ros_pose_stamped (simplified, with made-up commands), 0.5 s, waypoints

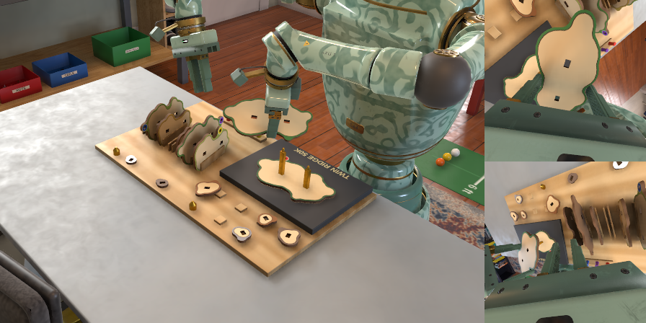R 516 -168 199, 5 39 -92, 16 -91 -38, 22. L 442 -9 173, -20 -33 -92, -62 -68 38, 84. Base. Camera 1154 757 755, -53 -64 -56, -78 62 3
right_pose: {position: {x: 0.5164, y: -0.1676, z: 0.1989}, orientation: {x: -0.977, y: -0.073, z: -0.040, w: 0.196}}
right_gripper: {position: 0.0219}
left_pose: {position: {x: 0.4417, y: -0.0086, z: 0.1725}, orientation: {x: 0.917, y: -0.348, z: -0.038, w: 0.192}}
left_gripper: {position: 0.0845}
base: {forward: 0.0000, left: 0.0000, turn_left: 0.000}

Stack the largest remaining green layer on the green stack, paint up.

right_pose: {position: {x: 0.5432, y: -0.1636, z: 0.1307}, orientation: {x: -0.983, y: -0.175, z: -0.051, w: 0.009}}
left_pose: {position: {x: 0.4272, y: 0.0598, z: 0.1412}, orientation: {x: 0.785, y: -0.618, z: -0.037, w: 0.016}}
left_gripper: {position: 0.0752}
